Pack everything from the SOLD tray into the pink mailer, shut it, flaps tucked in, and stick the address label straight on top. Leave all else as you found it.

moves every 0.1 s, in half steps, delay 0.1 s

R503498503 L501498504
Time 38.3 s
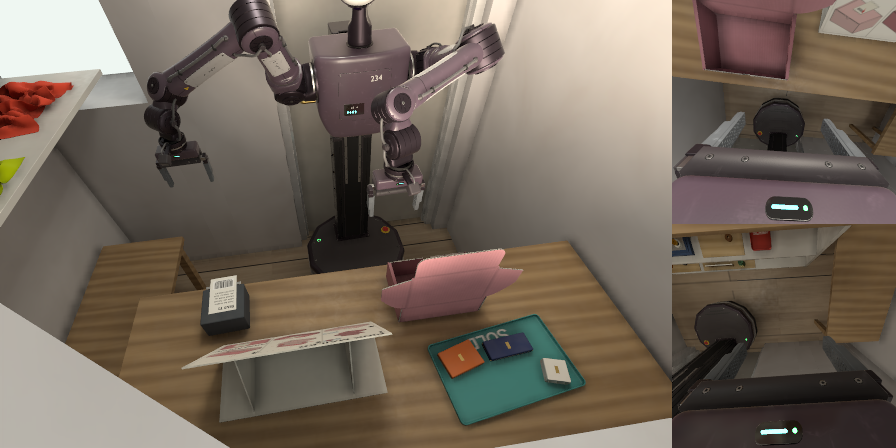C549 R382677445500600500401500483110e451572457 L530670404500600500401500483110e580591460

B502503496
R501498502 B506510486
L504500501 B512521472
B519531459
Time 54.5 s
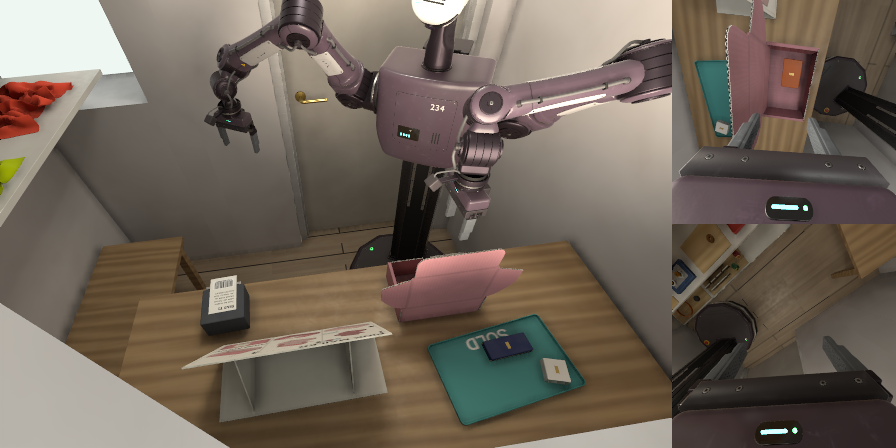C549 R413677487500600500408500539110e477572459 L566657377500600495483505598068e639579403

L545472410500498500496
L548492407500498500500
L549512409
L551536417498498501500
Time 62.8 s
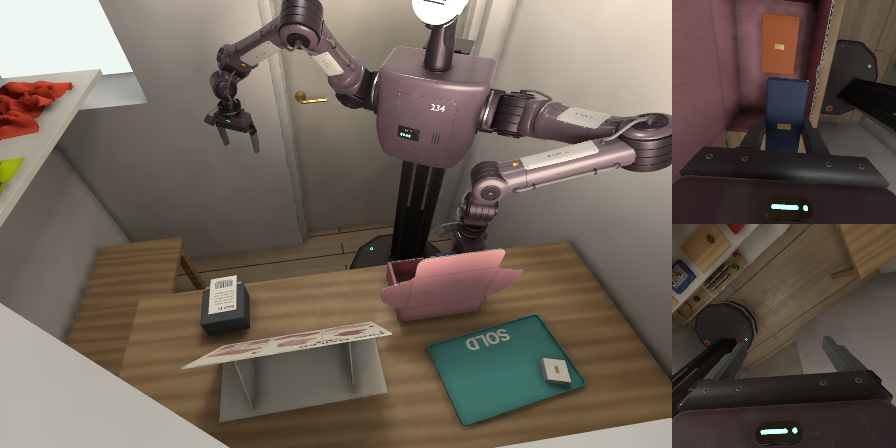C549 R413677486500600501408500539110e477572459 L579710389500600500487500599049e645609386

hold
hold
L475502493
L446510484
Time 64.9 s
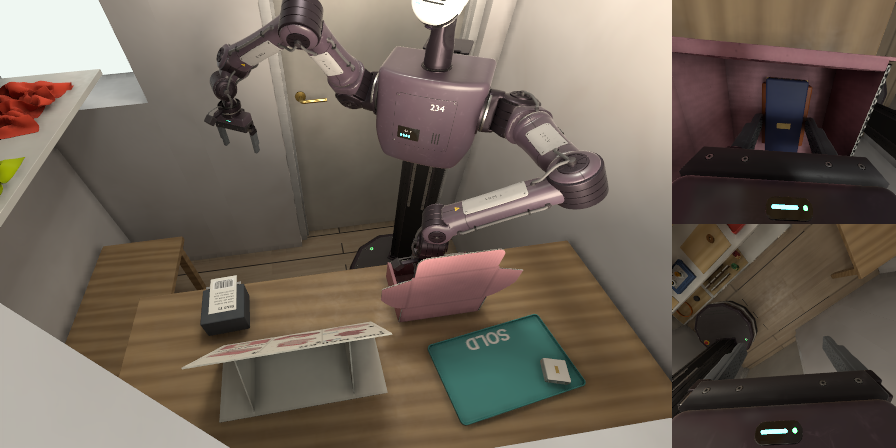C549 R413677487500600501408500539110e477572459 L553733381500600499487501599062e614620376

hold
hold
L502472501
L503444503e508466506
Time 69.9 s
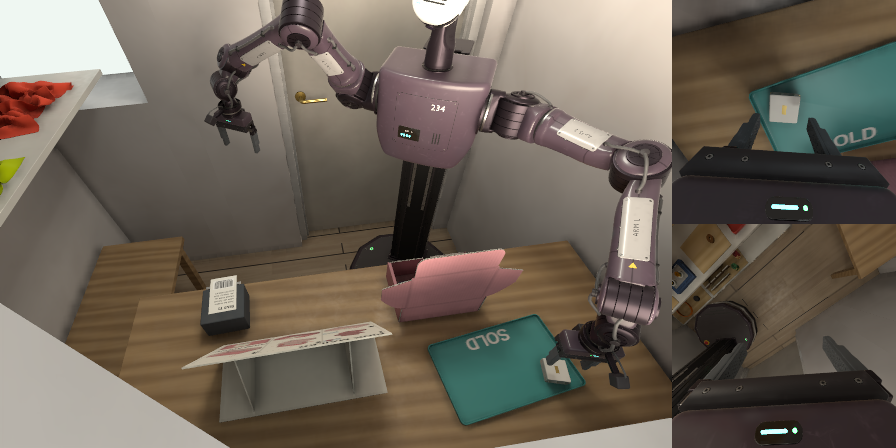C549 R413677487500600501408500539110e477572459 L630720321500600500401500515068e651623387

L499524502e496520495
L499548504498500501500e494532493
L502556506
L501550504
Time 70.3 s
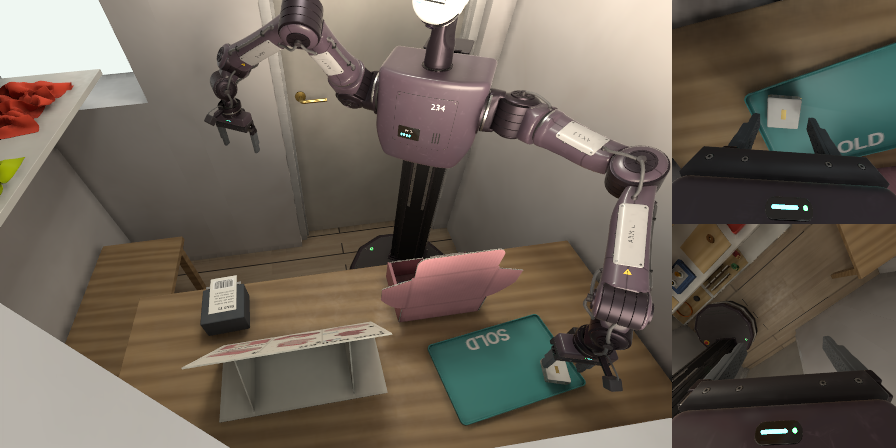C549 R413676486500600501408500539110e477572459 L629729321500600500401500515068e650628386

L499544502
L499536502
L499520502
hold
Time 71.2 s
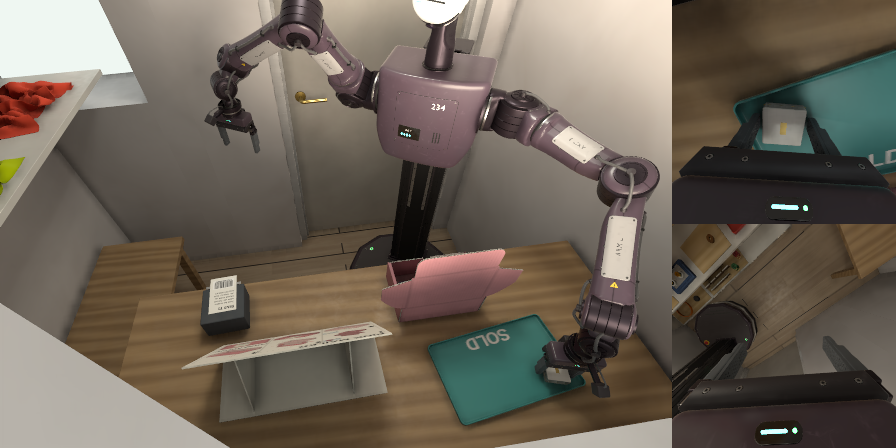C549 R413677487500600501408500539110e477572459 L629737321500600500401500514066e648632385

L501498504500500500460
L501498502500500500490
L501498502500500500490
L499498502500500500490
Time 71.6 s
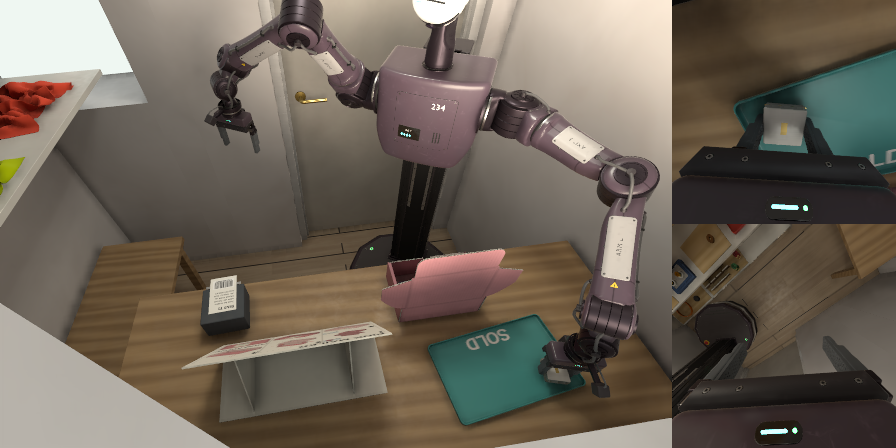C549 R413677486500600501408500539110e477572459 L629737321500600500401500514053e648632385

hold
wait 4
L501472504
L499442504498502501500
L489418505497508503500
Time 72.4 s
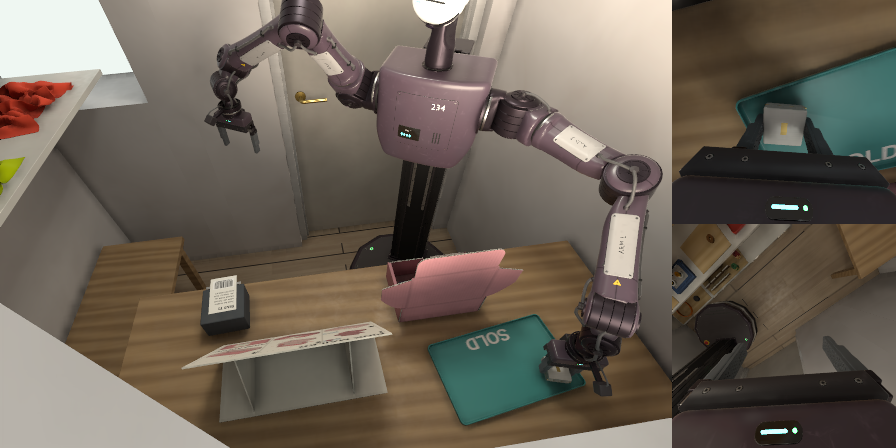C549 R413677486500600501408500539110e477572459 L629731321500600499401500515053e651629386

L476406511497516505500
L463404517496522507500e520460517
L455408523495528505500
L447410526495530505500
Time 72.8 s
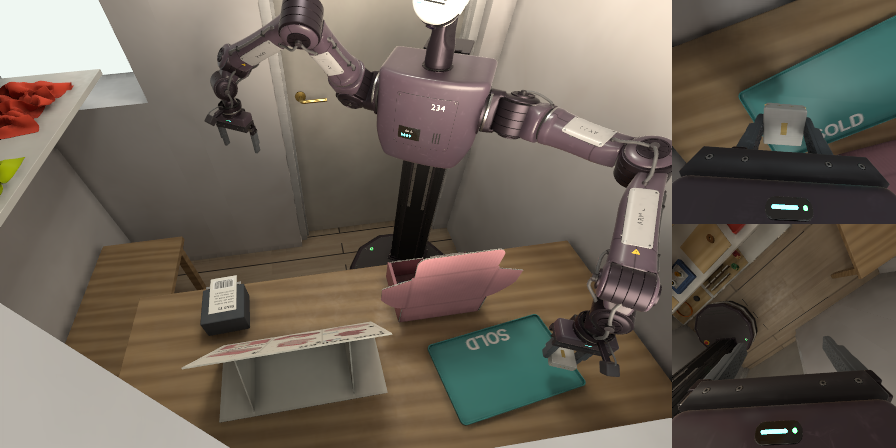C549 R413677487500600501408500539110e477572459 L622710324495600496405497531053e657621391

L445410526493528506500
L446412530495528504500
L447414532495528504500e495462505
L445414532497528503500e491456505
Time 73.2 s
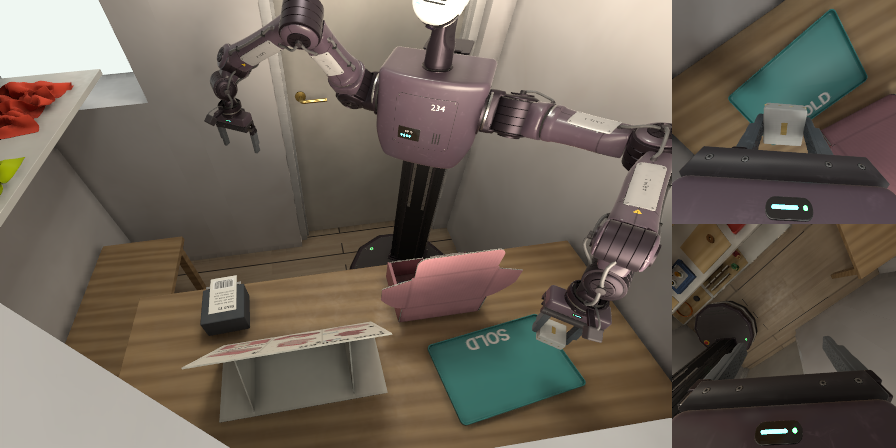C549 R413677486500600501408500539110e477572459 L611693329491599493413496549053e659617394

L445416534496526501500e485450504
L444418537496526499500e481444505
L445418541496526499500e477442507
L444420545498526499500e474438512
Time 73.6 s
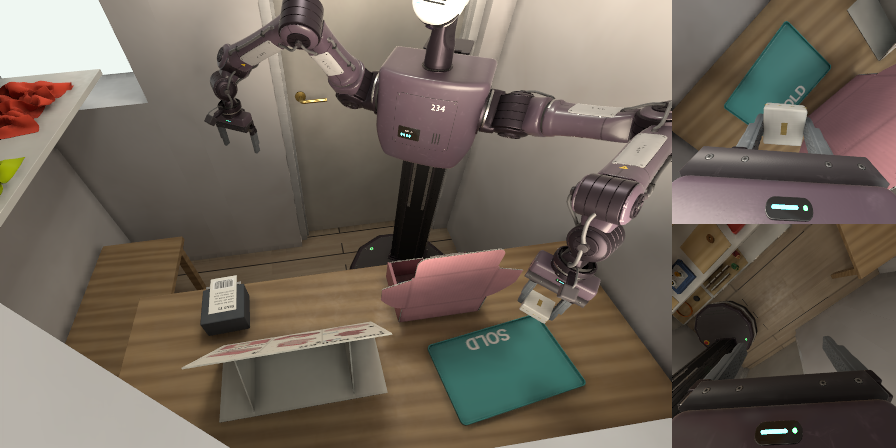C549 R413677486500600501408500539110e477572459 L599675337489599491424498565053e658606396

L445424549498526499500e471432516
L448430557498524499500e472438518
L450436564499524498500e473444522
L451448574499524498500e477454521
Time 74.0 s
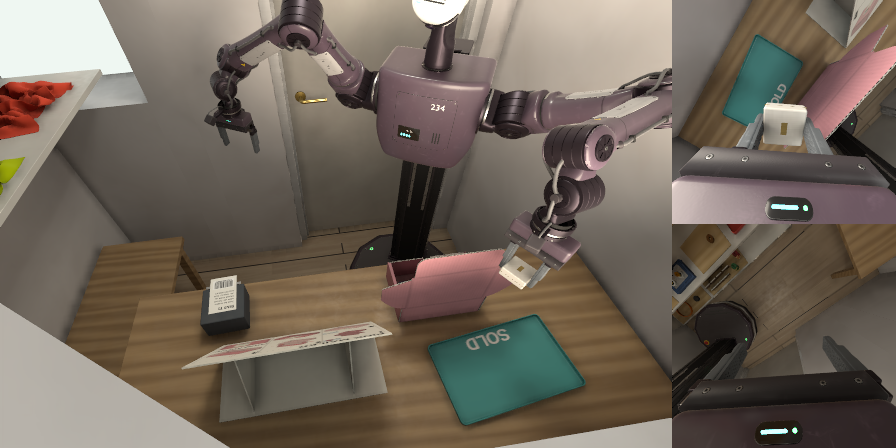C549 R413677487500600501408500539110e477572459 L585657350489599491440500580053e652590401

L455460584499522496500
L462484592501522496500
L471508596501522496500
L482536590501520498500
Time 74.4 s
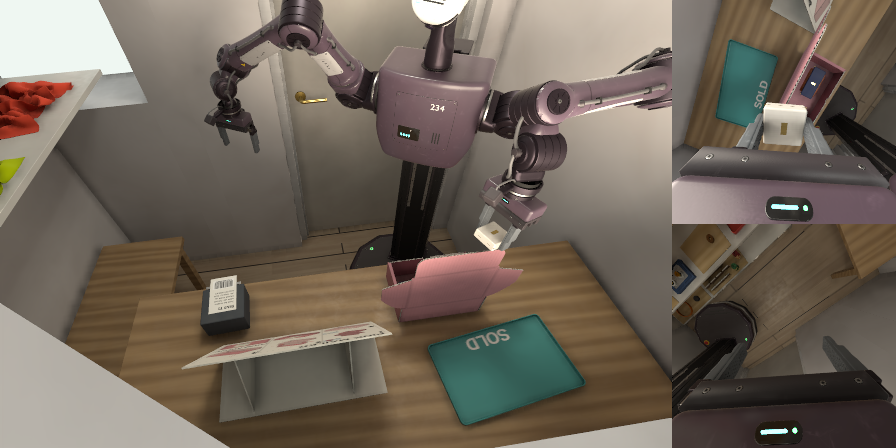C549 R413677487500600501408500539110e477572459 L577652367491599492453503588053e650585404

L491558584503520497500e509514495
L499576571503520497500e505516490
L504586557503518495500
L506594544503516495500
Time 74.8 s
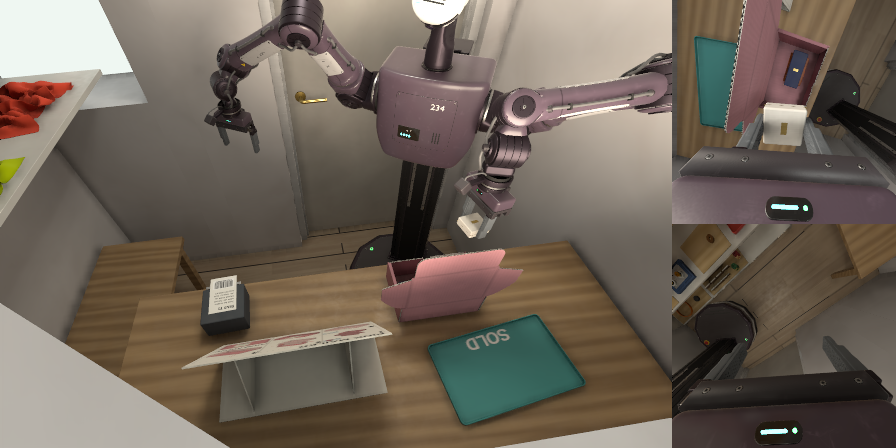C549 R413677487500600500408500539110e477572459 L575669385494600495469503595053e652589402

L509600531503516497500
L510602520503514497500
L512602513503514497500
L513602509503512497500e482554457
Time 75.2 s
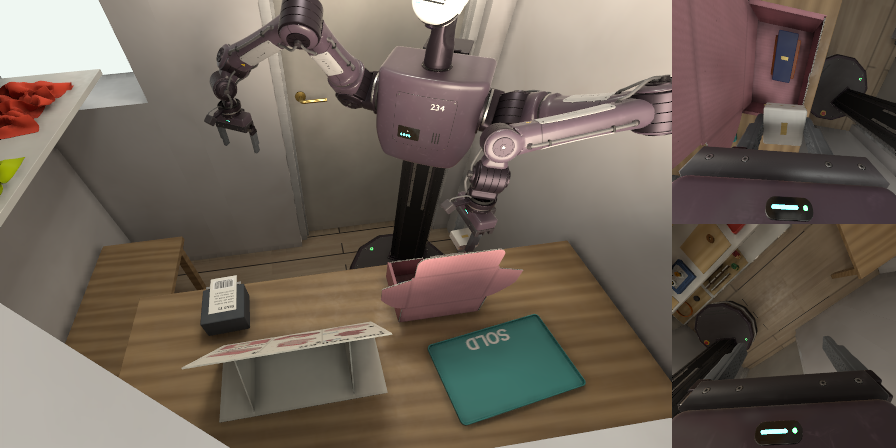C549 R413677487500600501408500539110e477572459 L577692390497600498480501598053e648596394

L513596502501510498500e484566459
L512576499501508498500e487558468
L508552500501506498500e490538478
L506526500
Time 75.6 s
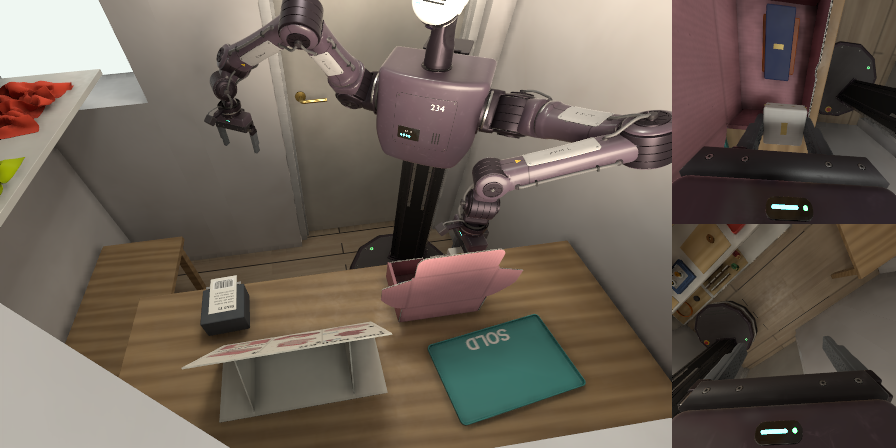C549 R413677486500600501408500539110e477572459 L579709390500600500486500599053e646608387

L502506501
hold
hold
hold
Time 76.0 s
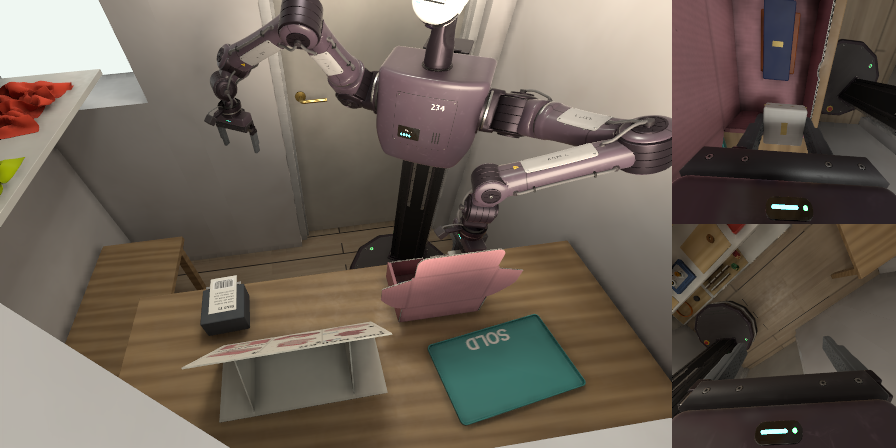C549 R413677487500600501408500539110e477572459 L579710390500600500487500599053e646609387

hold
L502500499
hold
L502500501
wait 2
L499520488496500499500e488524489
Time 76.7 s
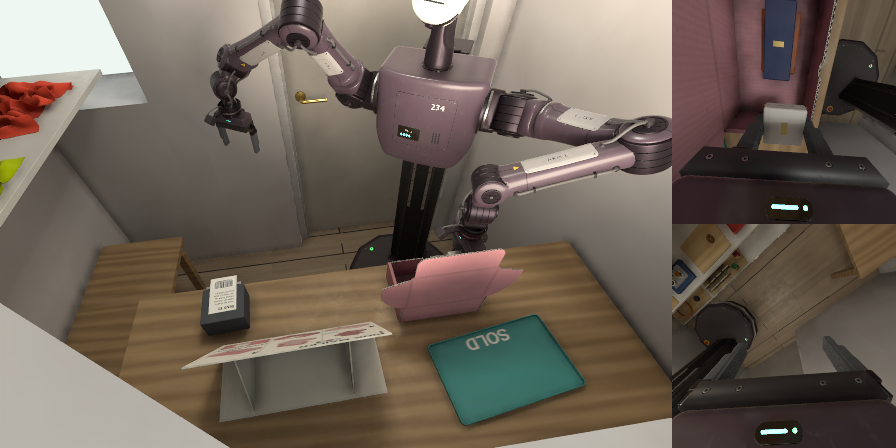C549 R413677487500600501408500539110e477572459 L579710390500600500487500599053e646609387

L493546477491502498500e479536479
L496572480e479550477
L499584490496500499500e481564478
L501578498e492564486
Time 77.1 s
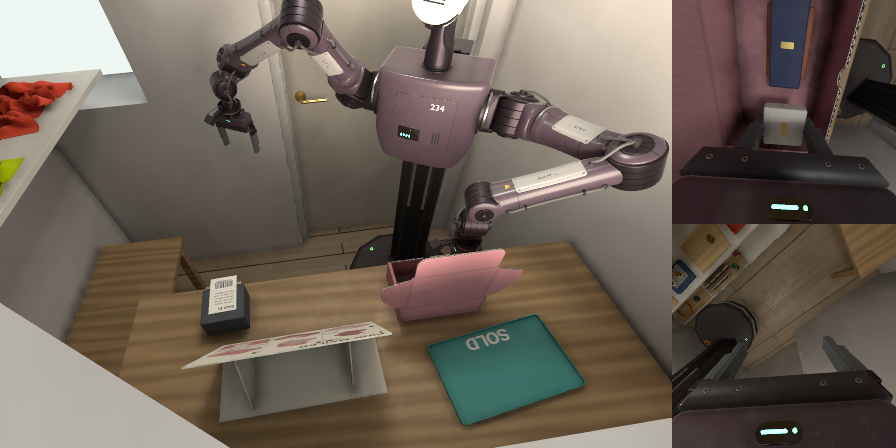C549 R413677486500600501408500539110e477572459 L578725385501600496487504599053e641620382

L502560499e493552491
L502542501
L502530501501500502513
L501516502
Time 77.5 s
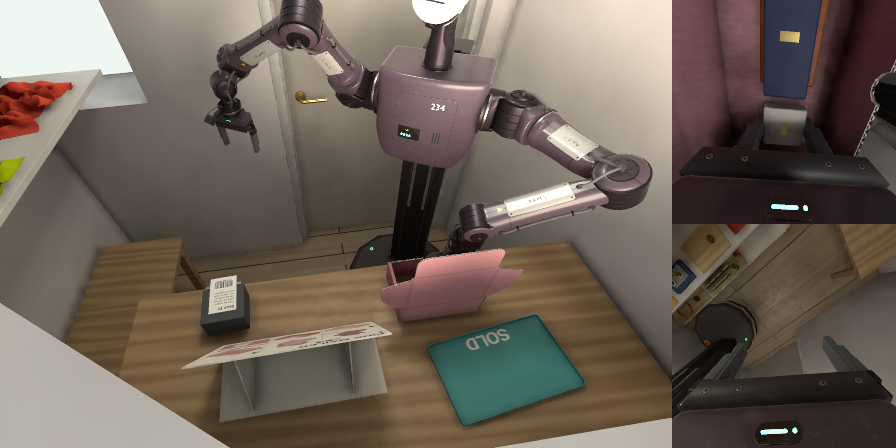C549 R413677487500600501408500539110e477572459 L578735385501600495487505599053e640627381

L501504502
hold
hold
hold
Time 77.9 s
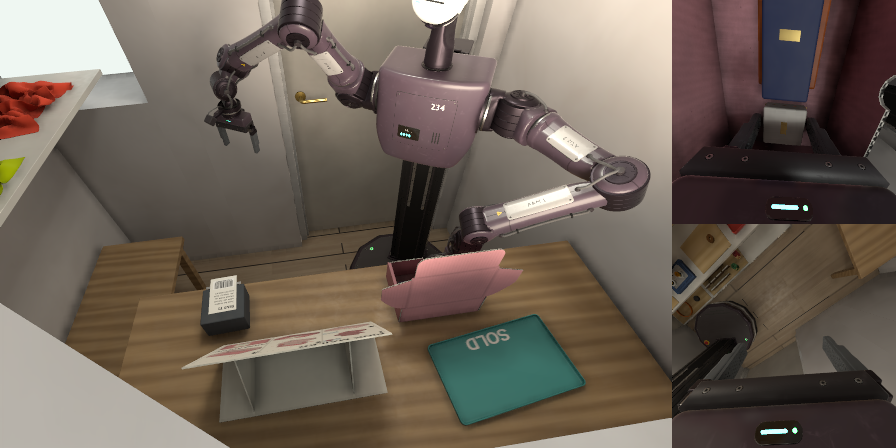C549 R413677487500600501408500539110e477572459 L578737385500600496487504599066e640629381

L502500501
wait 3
R495490497507498502496 L501478502
R488478493516494506488 L501456504
R480468487525492507500 L501436504
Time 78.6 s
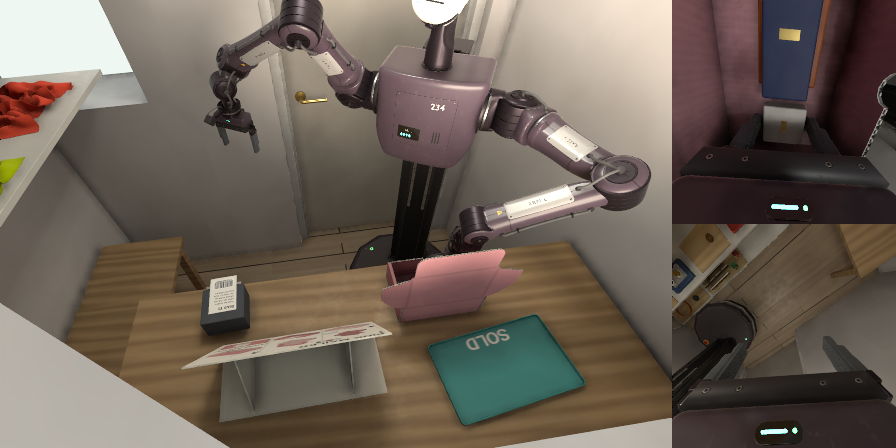C549 R412675486499600504408497538110e479573456 L578733385500600496487504599066e642627381

R475462484530492510480 L501422504500500500491
R473460485532490512500 L497416505501500502500e514460513
R473458485532490512489 L491420507499500504460e514462513
R473458485532490510500 L483440507500500508500
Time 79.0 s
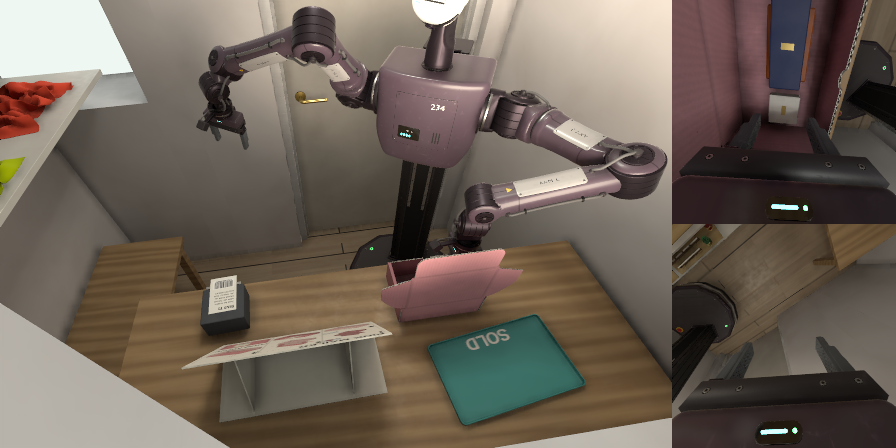C549 R407668483492597524406484531090e486577447 L577719386500600496487504599066e645621384

R470458484532490510493 L481464507501500510500
R470458484532490510500 L487484506500500506500
R472456483532490512492 L494494502
R472456483532490512500
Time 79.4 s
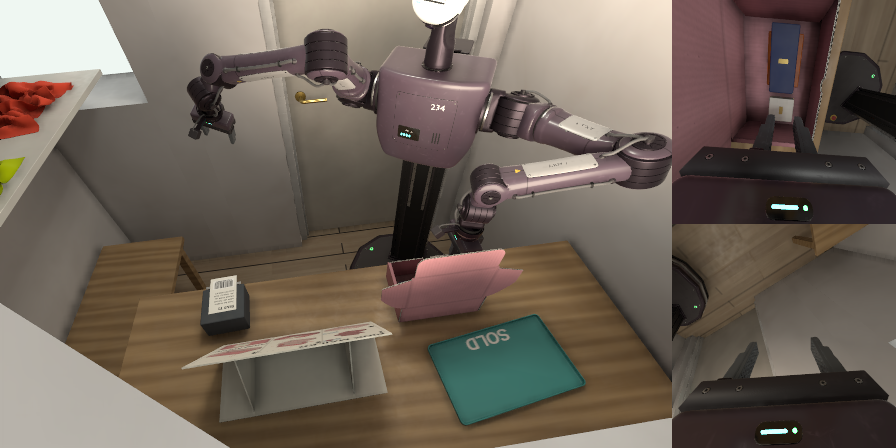C549 R400659479482587546406471518076e491584438 L574710387494600495487504599026e648618386

R470456484532490510492
R470456484532490510500
R470456484532490512493
R472454481532490512500
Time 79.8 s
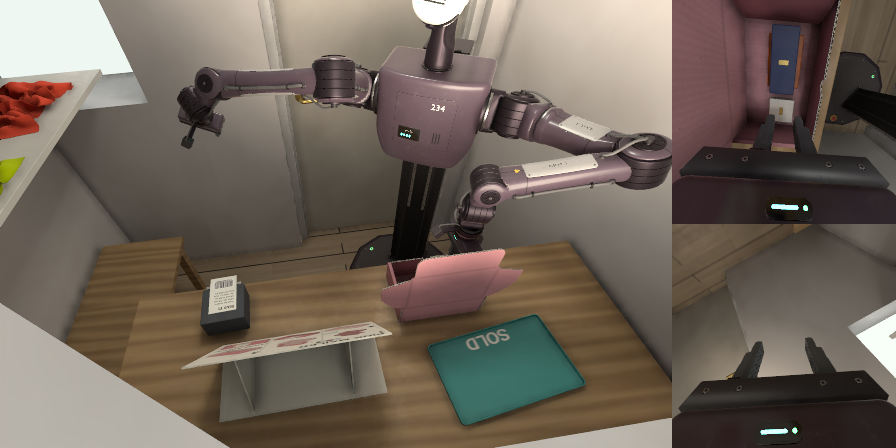C549 R393649474471572564408461502060e495594430 L574709387494600495487504599026e648617385

R471454479532490510492
R472454481532490510500
R470454482532490512493
R472454481532490512500
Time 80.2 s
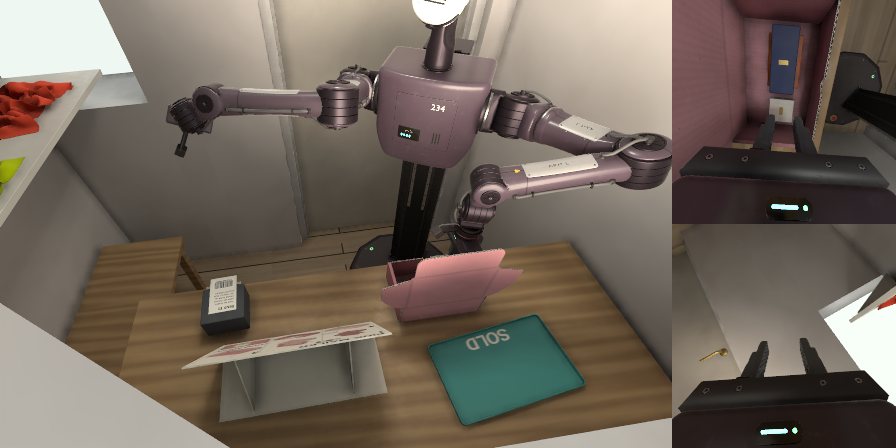C549 R386638469460549578412456482039e497608424 L574710387494600495487504599026e648617386

R471454479532490512492
R471454479532490512500
R474456480530490510496
R479464485525492507500
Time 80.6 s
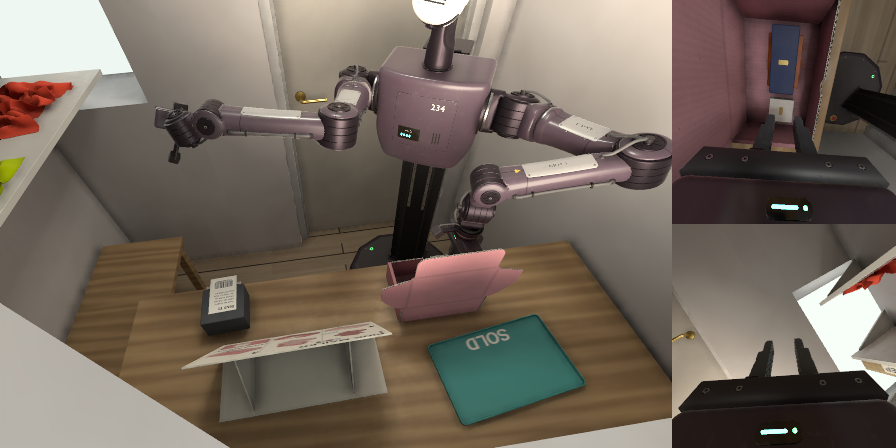C549 R380629464452528583417455467030e496617422 L574710387494600495487504599026e648617386

R485474490518494505500
R493486496509496504500
hold
hold
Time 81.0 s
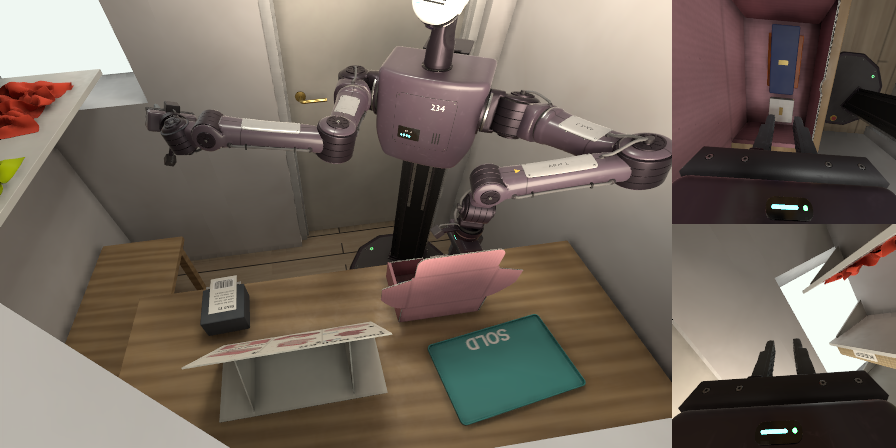C549 R376624461447514584421457457026e495624421 L574710387494600495487504599026e648617386

hold
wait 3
R503498503
hold
hold
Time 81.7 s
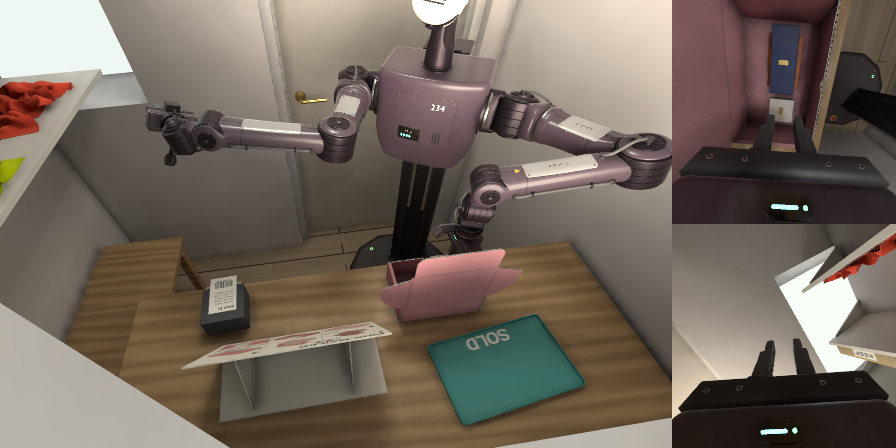C549 R376624461447514584421457457026e495624421 L574710387494600495487504599026e648617386

R501500504
hold
R501496504 L501496502
R501486502e496490501 L502486501e498486501
R501474502e496476501 L502474501e498472499
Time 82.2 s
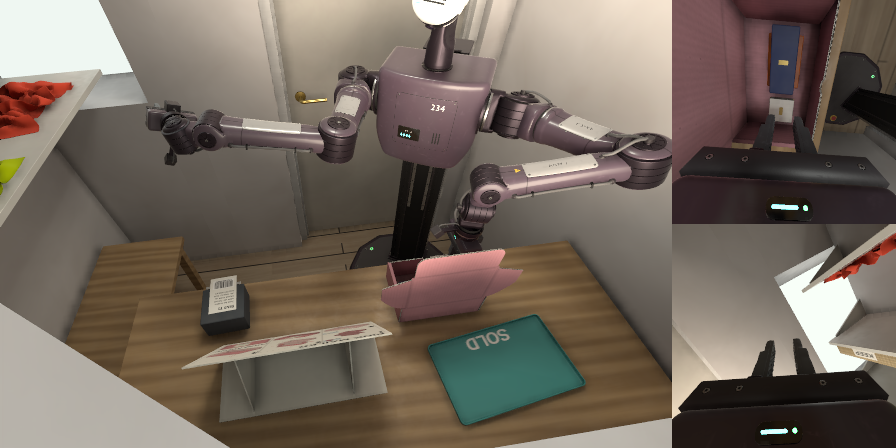C549 R376622461447514584421457457026e495623421 L574708387494600495487504599026e648616386

R501462504e496462501 L501462502e498462499
R501452504e496458501 L501452504e498460501
R503456503e496464501 L501454504e500464500
R503456503e496462501 L501458502e498464499
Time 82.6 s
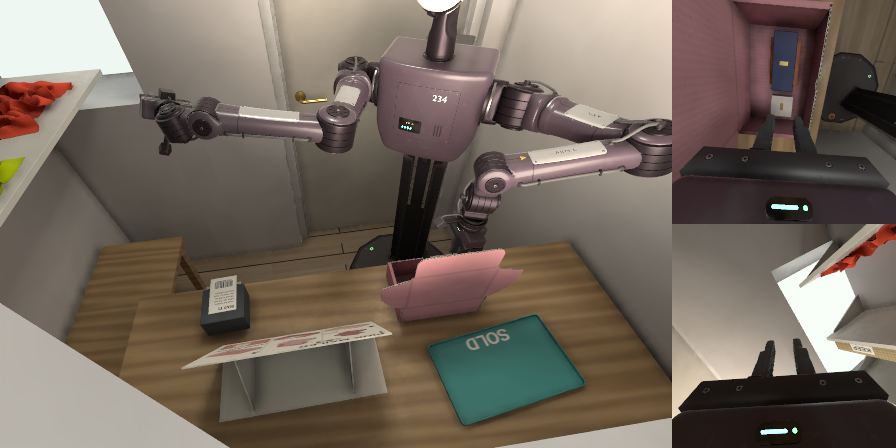C549 R376614461447514584421457457026e495617421 L574700387494600495487504599026e648610386

R501462502e496462501 L500462500e495462497
R501462502e496462501 L501462502e497462497
R501460502e496462501 L501462502e498460499
R501462504e496464501 L502462501e498464499
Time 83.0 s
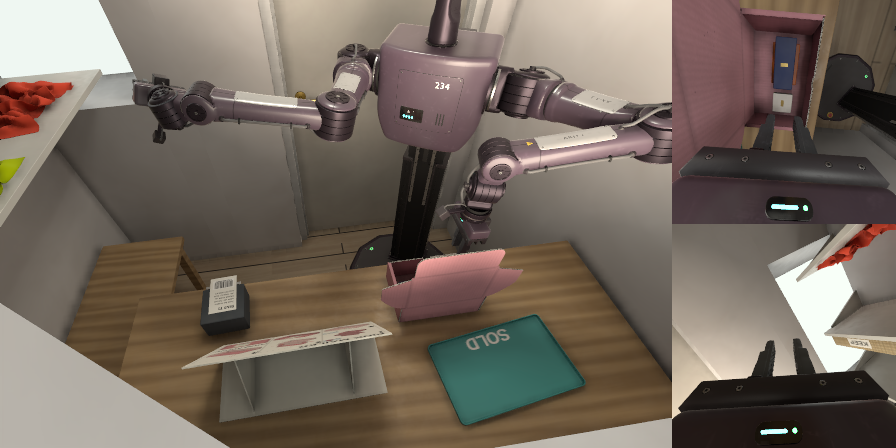C549 R376605461447514584421457457026e495609421 L574691387494600495487504599026e648601386

R503462503e496464501 L502462501e498464499
R503458503e496460501 L501460502e498460499
R501462502e496460501 L501460502e495462497
R501458502e496458501 L501458504e498460499
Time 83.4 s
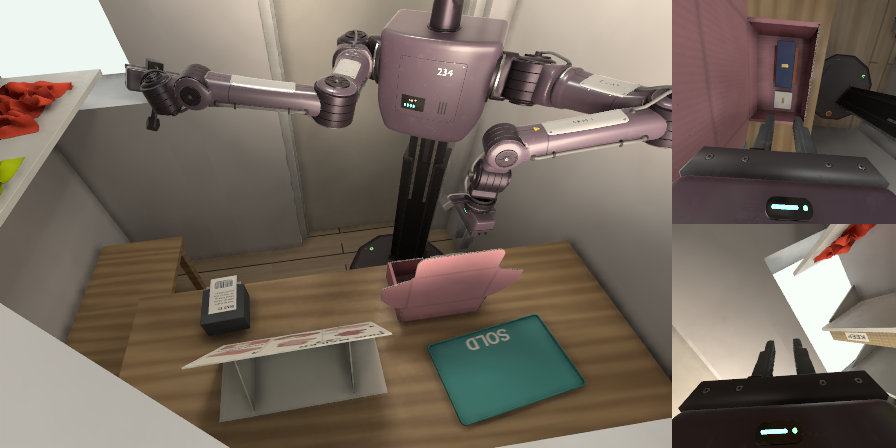C549 R376596461447514584421457457026e495598421 L574682387494600495487504599026e648590386

R501460504e496462501 L501460502e498462499
R501464504e498464501 L501464502e497464497
R501470502e498466501 L501470502e496466495
R502480501e498476501 L501480502e495474495
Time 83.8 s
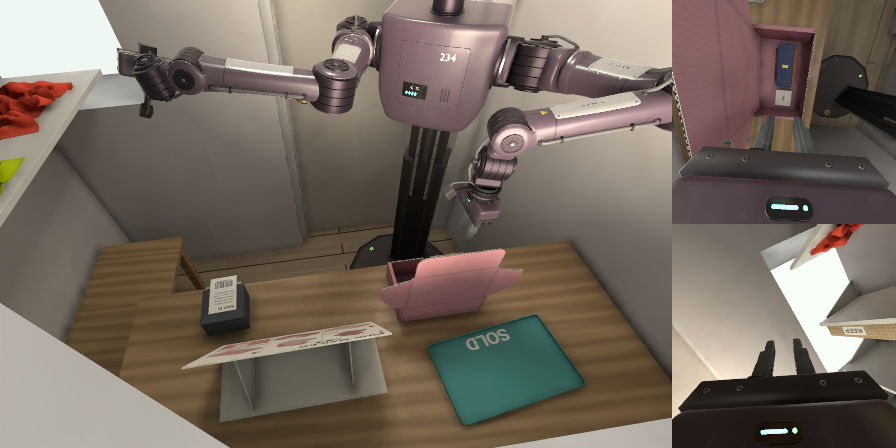C549 R376588461447514584421457457026e495589421 L574674387494600495487504599026e648582386

hold
hold
hold
hold
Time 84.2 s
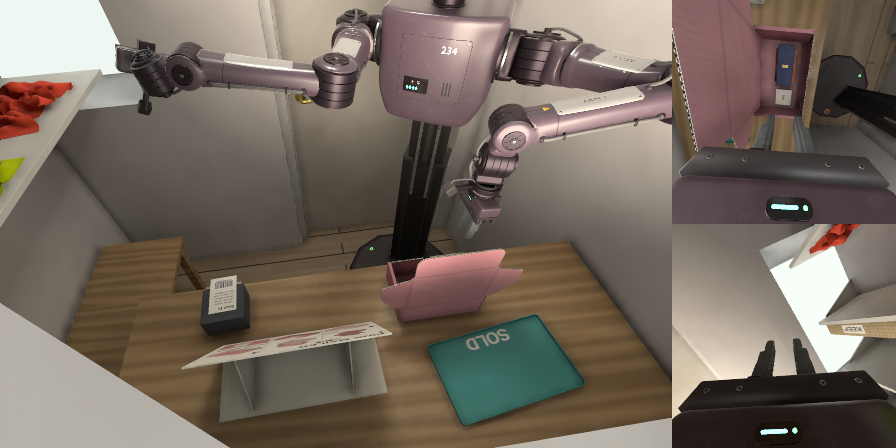C549 R376587461447514584421457457026e495588421 L574673387494600495487504599026e648581386

hold
hold
R500500506502500499500
R497502511504502499500
R495504518508502500500
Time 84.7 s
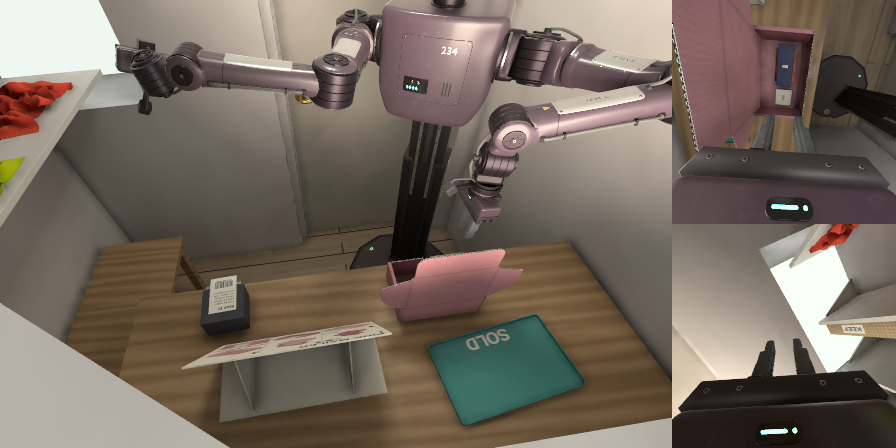C549 R376587462447513584420458457026e494589421 L574673387494600495487504599026e648581386

R492504523512502499500
R490504530516504498500
R490506536520504498500
R489506543522504498500e481542505
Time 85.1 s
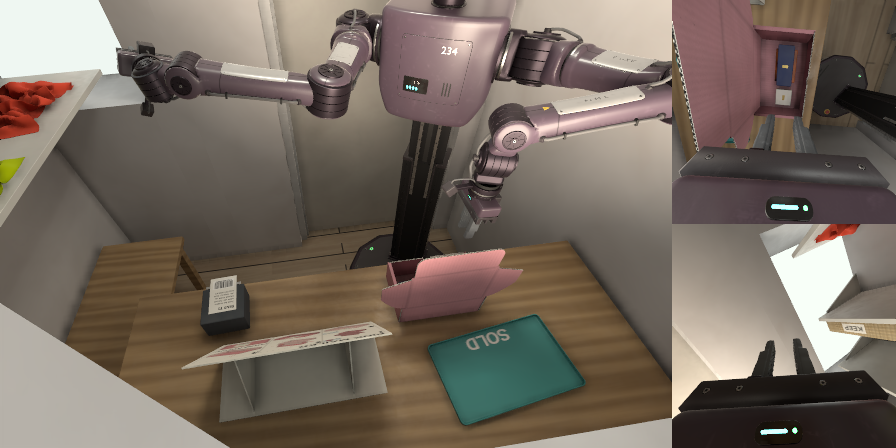C549 R374589467449505586419463454026e492594421 L574673387494600495487504599026e648581386

R488502547526506497500e476546509
R487498548532506497500e473558514
R487494549537508498500e474564520
R490488551539508497500
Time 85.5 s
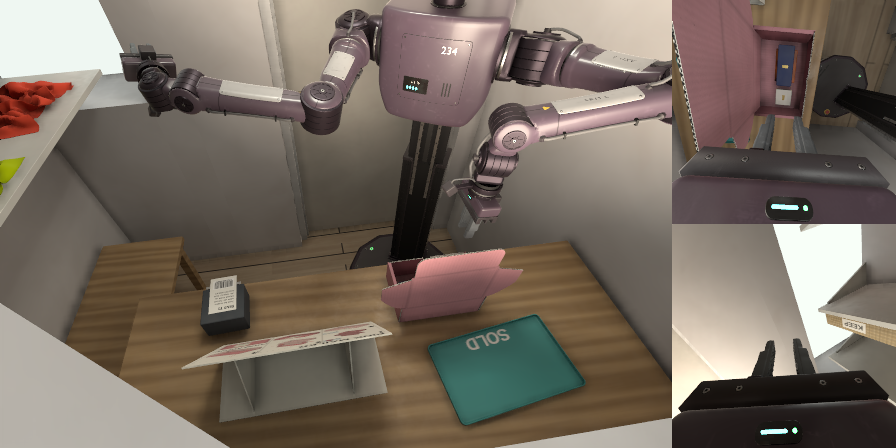C549 R371589477453486587416476451026e487605423 L574673387494600495487504599026e648581386

R493480548543508496500
R496474543547508497500
R496468537551508498500e473580545
R499462525556510499500e476578553
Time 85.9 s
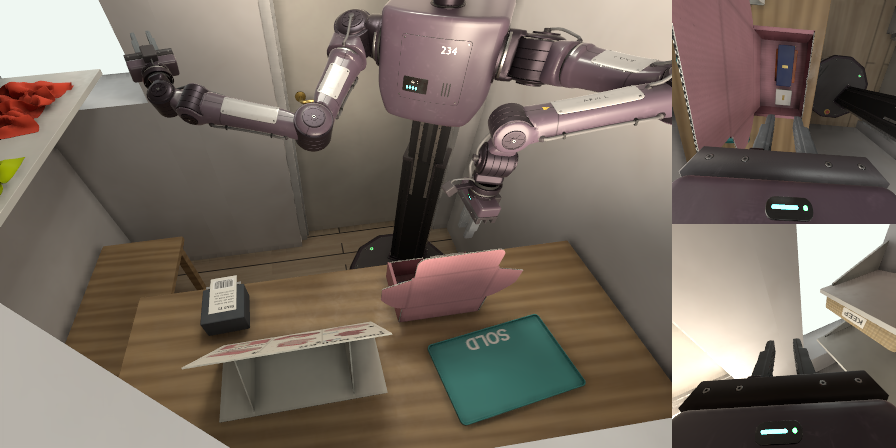C549 R369585486458458581413495452026e481621430 L574673387494600495487504599026e648581386

R502458514558510498500e478580560
R504454499562510497500e480580570
R508454483564510498500e483576578
R512456468566508500500e485570585
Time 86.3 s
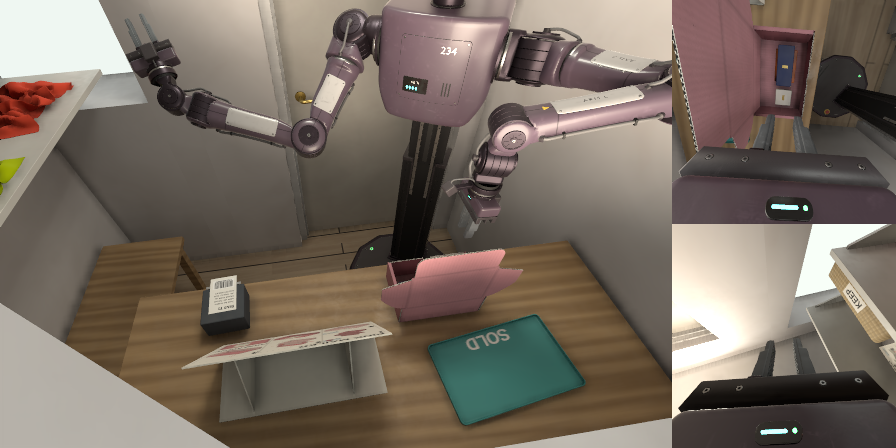C549 R369574487463424553409519464026e475643448 L574673387494600495487504599026e648581386

R513462451569508501500e487564593
R516474433570508503500e487554599
R519486420572508504500e490546603
R524500408573508506500e490538605 L502500501
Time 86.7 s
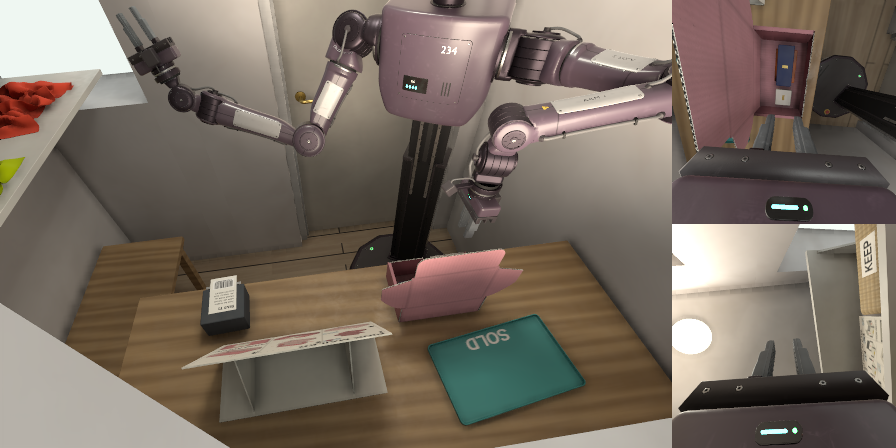C549 R371569475466407515407532481026e474653463 L574673387494600495487504599026e648581386

R528518401573506508500e492530604
R531536396571504509500
R534552395570502511500
R540568399570498513500e493500600
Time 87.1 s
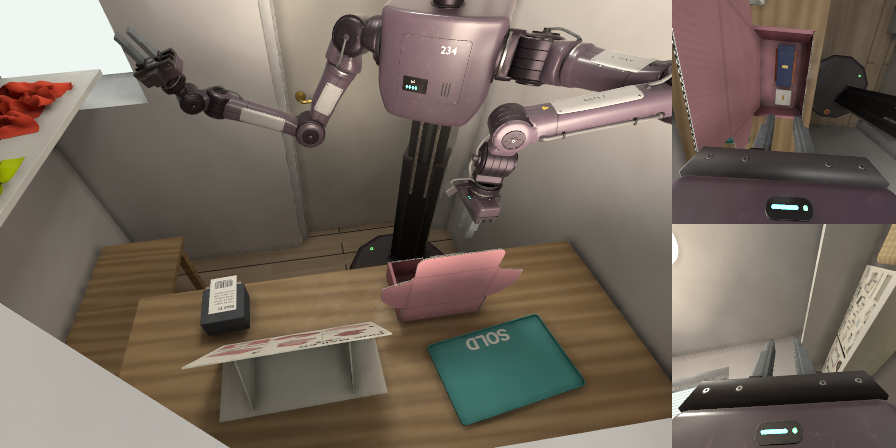C549 R377575452471411465405530503026e472660486 L574673387494600495487504599026e648581386

R544584406568496512500
R549598415564494513500
R551608425562492513500
R553610439558492515500e494474573
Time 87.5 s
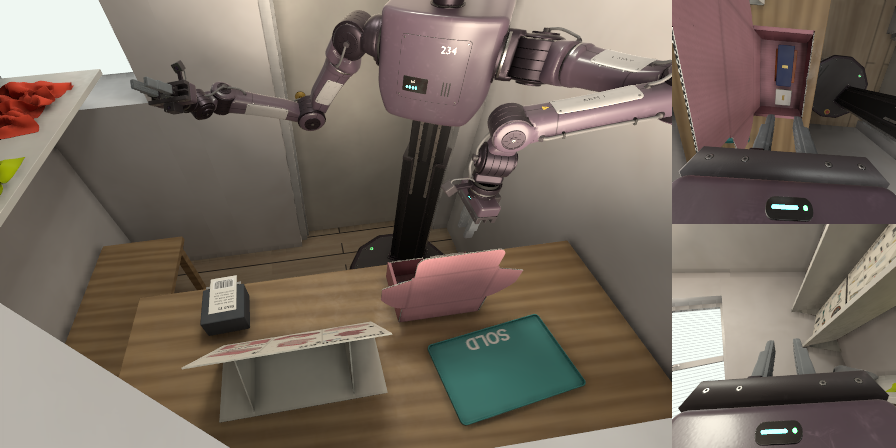C549 R388598430482442421402514512026e472657512 L574673387494600495487504599026e648581386

R555614451556490513500e493472564
R555612466551488512500e492470559
R556608476545486512500e490470553
R552600487541486511500e490470545
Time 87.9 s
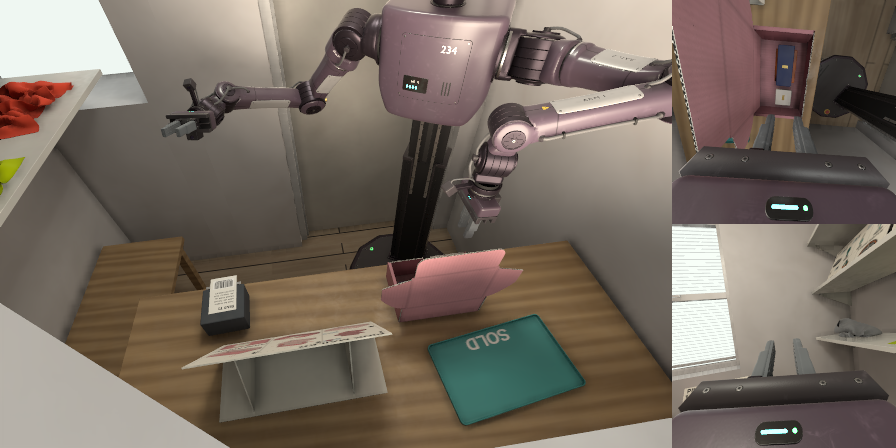C549 R399624421493475403400501507026e471652526 L574673387494600495487504599026e648581386

R551592496538486510500
R546582501533488507500
R541572505526488505500
R536558509523488506500
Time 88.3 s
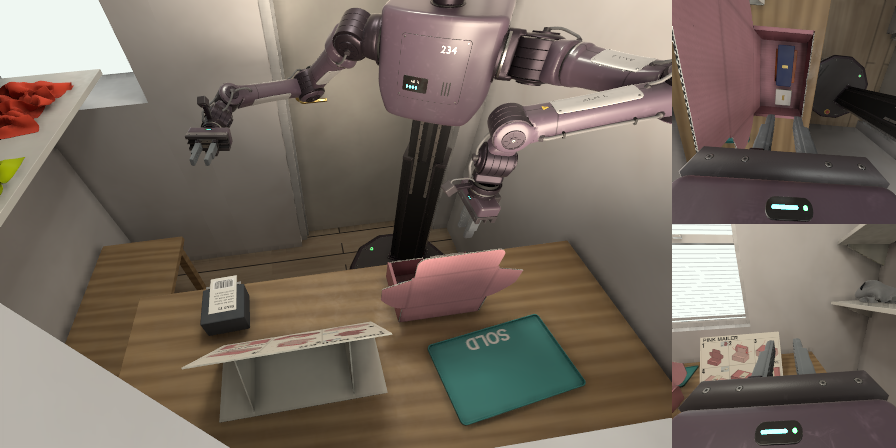C549 R409643421504500400400494496026e470646533 L574673387494600495487504599026e648581386

R527544509518492505500
R521530507513494502500
R514518504
R509506504502498501500
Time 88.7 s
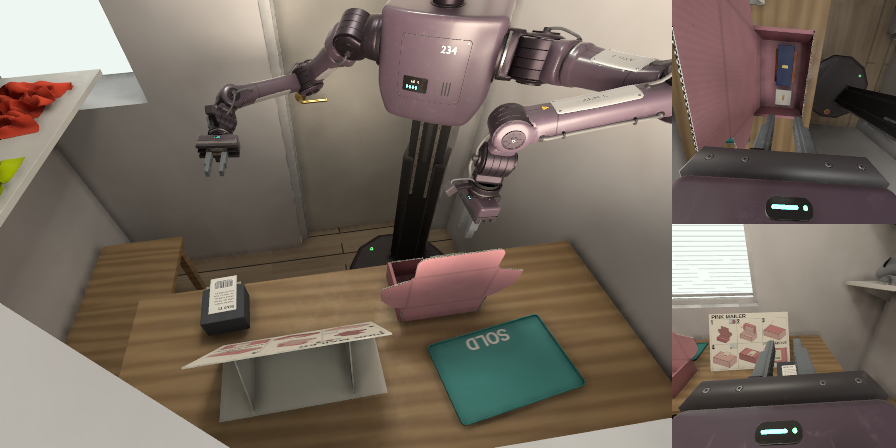C549 R413650422509510401401493491026e469643536 L574673387494600495487504599026e648581386

R505500503
hold
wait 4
R504496499
hold
